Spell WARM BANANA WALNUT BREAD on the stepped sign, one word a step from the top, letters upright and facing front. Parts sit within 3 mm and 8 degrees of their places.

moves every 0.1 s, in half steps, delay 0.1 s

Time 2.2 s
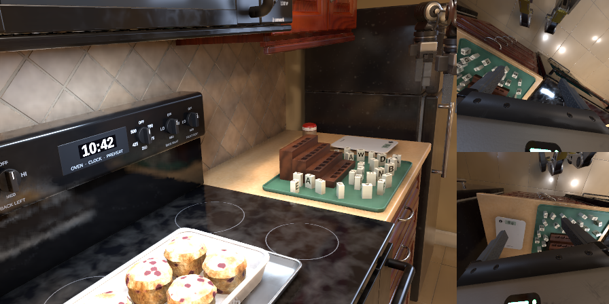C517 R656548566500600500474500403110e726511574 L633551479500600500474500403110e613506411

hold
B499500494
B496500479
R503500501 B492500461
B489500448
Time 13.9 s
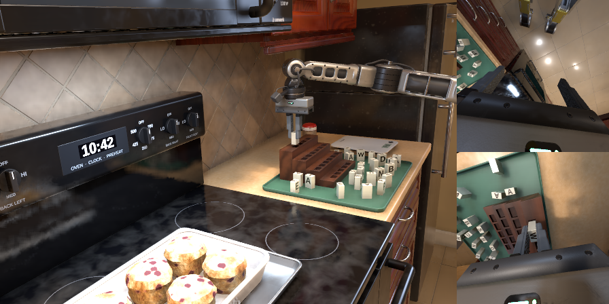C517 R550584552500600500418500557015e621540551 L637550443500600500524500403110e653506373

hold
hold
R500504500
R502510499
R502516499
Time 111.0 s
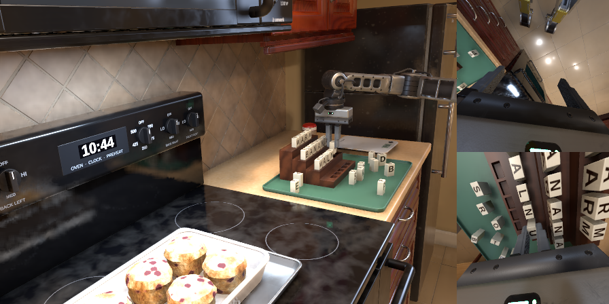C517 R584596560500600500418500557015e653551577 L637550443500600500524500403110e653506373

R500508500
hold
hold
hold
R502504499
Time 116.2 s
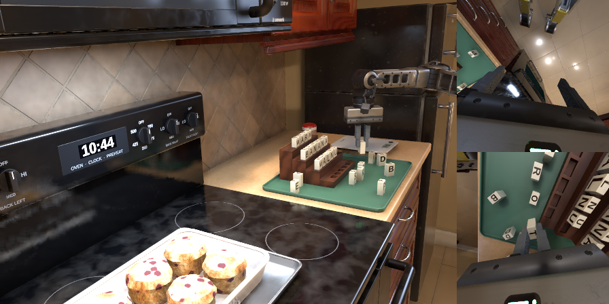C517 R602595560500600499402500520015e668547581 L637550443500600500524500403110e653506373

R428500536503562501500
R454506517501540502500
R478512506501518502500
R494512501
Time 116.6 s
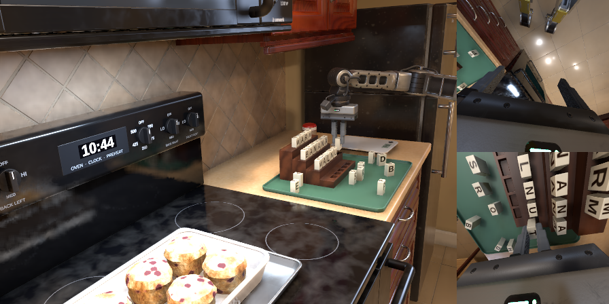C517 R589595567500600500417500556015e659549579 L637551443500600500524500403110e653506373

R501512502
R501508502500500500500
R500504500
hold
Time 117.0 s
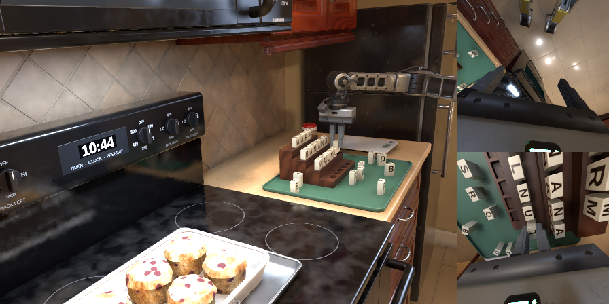C517 R588597567500600500418500557015e659549579 L637550443500600500524500403110e653506373

hold
hold
R500504500
R501508502
R501514502
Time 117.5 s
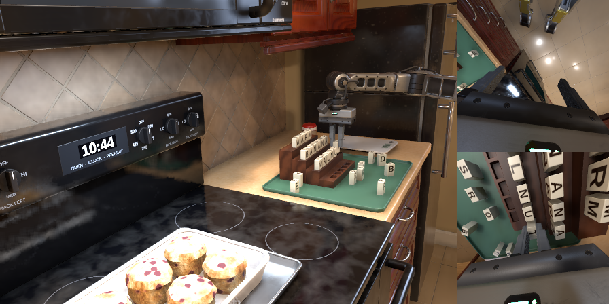C517 R588598567500600500418500557015e659549579 L637551443500600500524500403110e653506373

R500518500
R500516500
R500510500
hold
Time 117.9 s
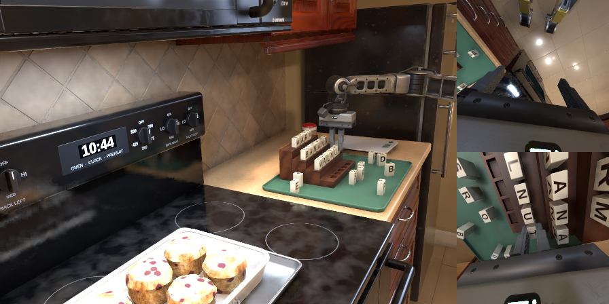C517 R588601567500600500418500557015e659549579 L637550442500600500524500403110e653506373

R500504500
hold
hold
R500504500500500500514
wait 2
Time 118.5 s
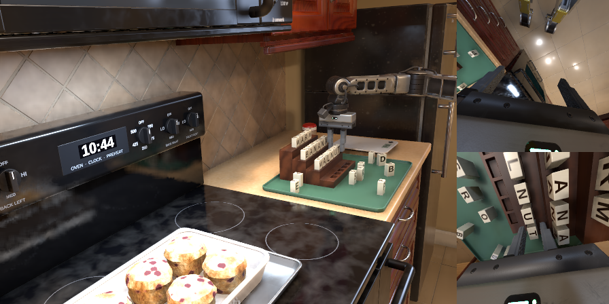C517 R588601567500600500418500557029e659549579 L637551443500600500524500403110e653506373

hold
R500486500
R500466500
R504458495500504500500
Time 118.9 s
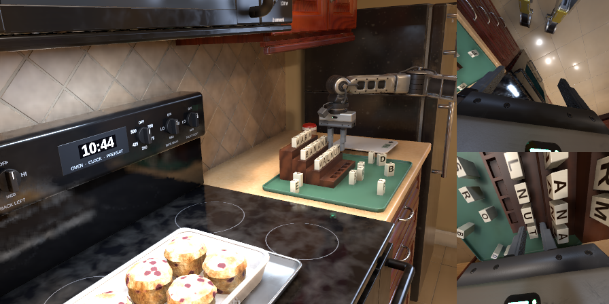C517 R589598567500600500418500557029e659549579 L637550443500600500524500403110e653506373

R512462489500508500500
R525476479500514500500
R543492466500524500500
R560508452500534500500
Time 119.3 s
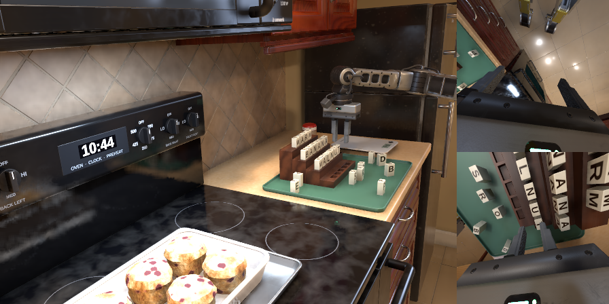C517 R594593563499600500425499566029e663548580 L637551443500600500524500403110e653506373

R574518440499542498500e553496511
R584524434499546498500
R585528431500548500500
R579530437500544500500
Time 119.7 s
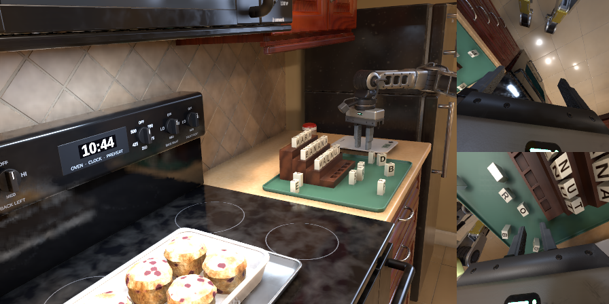C517 R611597549499600501450499586029e675546581 L637550443500600500524500403110e653506373

R568530445499538498500
R551526457499530498500
R533522472499520498500
R517512486498510501500
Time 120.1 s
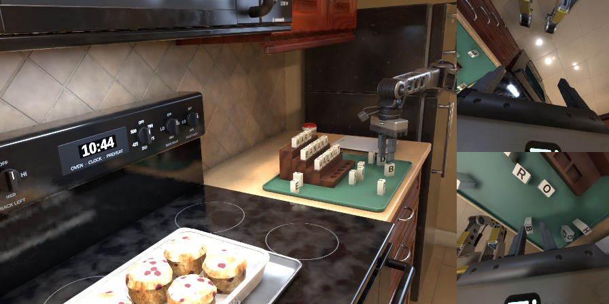C517 R622603540500600501470499595029e680544582 L637550442500600500524500403110e653506373

R506502494498504501500
R502498499
R500502500
hold
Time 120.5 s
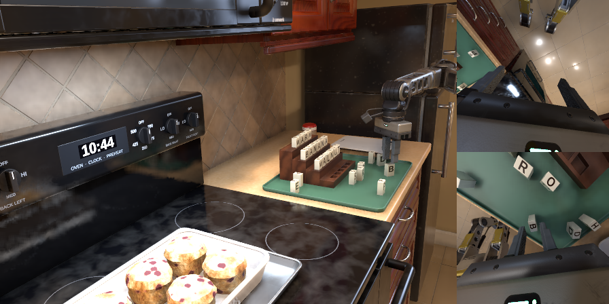C517 R623603539500600500472500596029e681544582 L637551443500600500524500403110e653506373

hold
hold
R500506500
R501512502
R501526502
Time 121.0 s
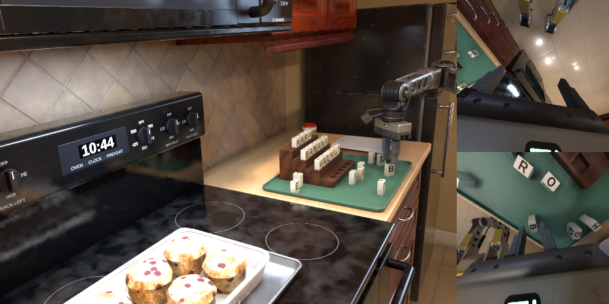C517 R623604539500600500472500596029e681544582 L637551443500600500524500403110e653506373

R500534500e493508499
R499528498
R497514499500500500471
R500506500
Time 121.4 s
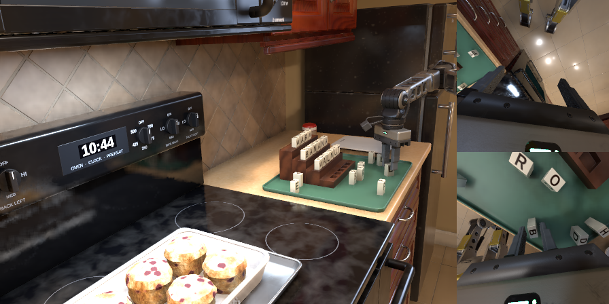C517 R623610539500600500472500596029e680545582 L637550443500600500524500403110e653505373

hold
hold
R500498500
R500482500
R500462500
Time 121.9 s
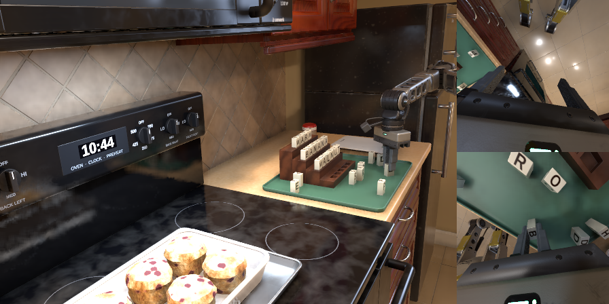C517 R623610539500600500472500596015e680545582 L637551443500600500524500403110e653505373

R490448499500496500500
R476444495500490500500
R453452490500480500500
R430464487500470500500
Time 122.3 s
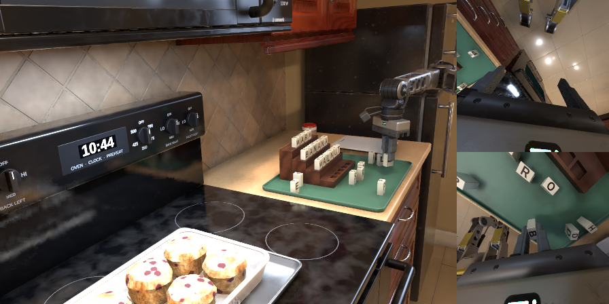C517 R619599538500600500467500594015e675546582 L637550443500600500524500403110e653505373

R407478482500462500500
R393490478500456500500
R386500477500452500500
R389508478501454502500
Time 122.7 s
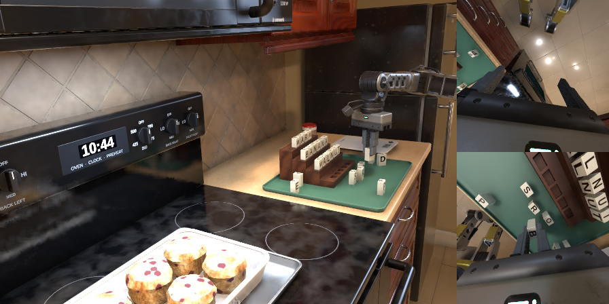C517 R599595534501600500441501581015e653550577 L637550443500600500524500403110e653505373

R401516480501458502500
R418520485501466502500
R442524491501476502500
R465524495501486502500
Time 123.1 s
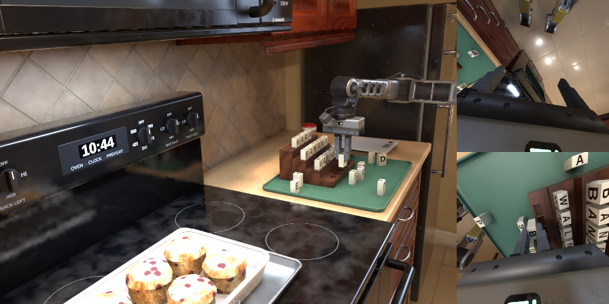C517 R579598530501600500421501561015e638554569 L637551442500600500524500403110e653505373

R485522497501494502500
R496520500
R499514503
R501510502
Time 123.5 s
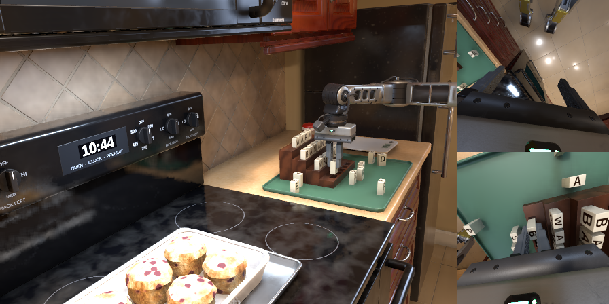C517 R576603530500600500418500557015e637555568 L637551443500600500524500403110e653505373

hold
hold
hold
R500504500
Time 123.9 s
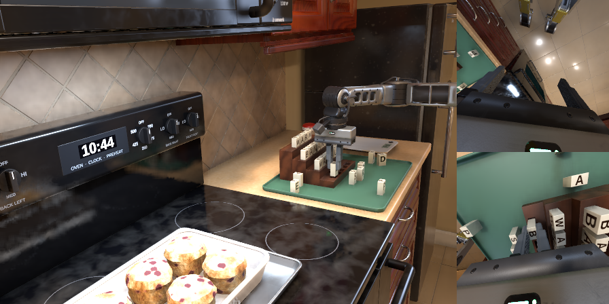C517 R576604530500600500418500557015e637555568 L637551443500600500524500403110e653505373

R500508500498498501500
R500516500
R500518500
R500516500
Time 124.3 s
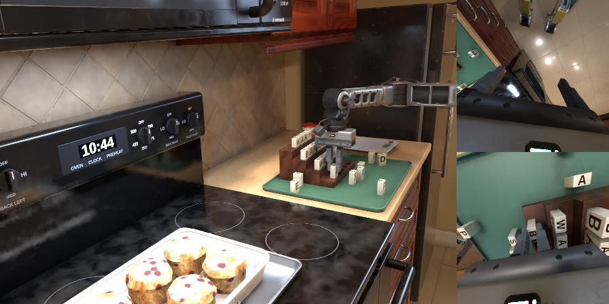C517 R576606530500600500418500557015e638556568 L637551443500600500524500403110e653505373

R499510498
hold
R500504500
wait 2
R500504500500500500514
hold
